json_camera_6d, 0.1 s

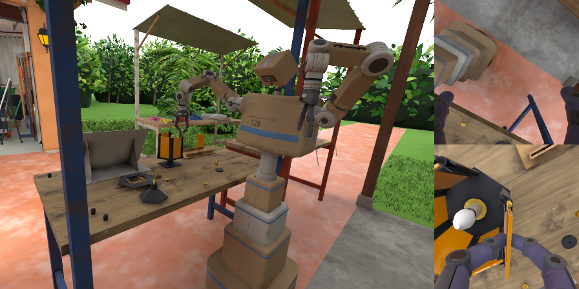R -242 -89 1416, -5 97 24, 96 -2 28, 0, tips 0 -6 146, 0 8 146. L 324 -54 769, -9 97 24, -15 22 -96, 126, tips 0 75 146, 0 -74 147. Base. Camera 515, 9 -97 -24
{"right": {"position": [-0.242, -0.089, 1.416], "rotation": [-0.280, -0.241, 0.929, 0.959, -0.021, 0.283], "gripper": 0.000, "thumb": [0.000, -0.006, 0.146], "index": [0.000, 0.008, 0.146]}, "left": {"position": [0.324, -0.054, 0.769], "rotation": [0.985, 0.120, -0.124, -0.148, 0.224, -0.963], "gripper": 0.126, "thumb": [0.000, 0.075, 0.146], "index": [0.000, -0.074, 0.147]}, "base": [0.000, 0.000, 0.000]}

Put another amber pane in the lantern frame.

{"right": {"position": [-0.244, -0.064, 1.422], "rotation": [-0.281, -0.241, 0.929, 0.958, -0.018, 0.285], "gripper": 0.000, "thumb": [0.000, 0.019, 0.131], "index": [0.000, -0.028, 0.121]}, "left": {"position": [0.324, -0.054, 0.769], "rotation": [0.985, 0.120, -0.123, -0.148, 0.225, -0.963], "gripper": 0.126, "thumb": [0.000, 0.075, 0.146], "index": [0.000, -0.074, 0.147]}, "base": [0.000, 0.000, 0.000]}
